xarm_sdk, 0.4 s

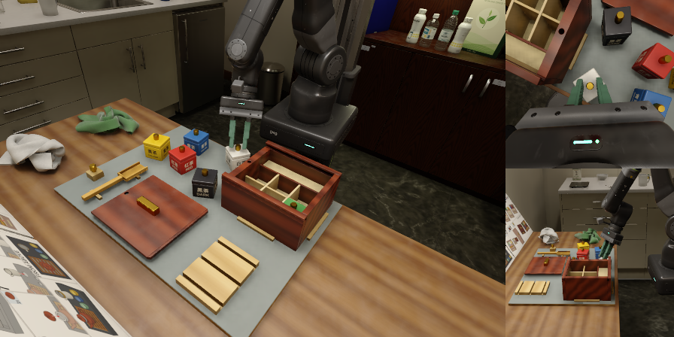R 382 -79 85, 41 19 -89, 43 -90 0, 24. Base. Camera 974 274 539, -70 -36 -61, -51 86 8
arm.set_servo_cartesian([382.1, -79.1, 85.4, 179.9, -26.9, 25.3])
arm.set_gripper_position(187)
base.move(0.0, 0.0, 0.0)

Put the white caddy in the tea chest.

arm.set_servo_cartesian([381.9, -78.8, 80.8, 179.9, -26.9, 25.2])
base.move(-0.2, -0.2, 0.0)
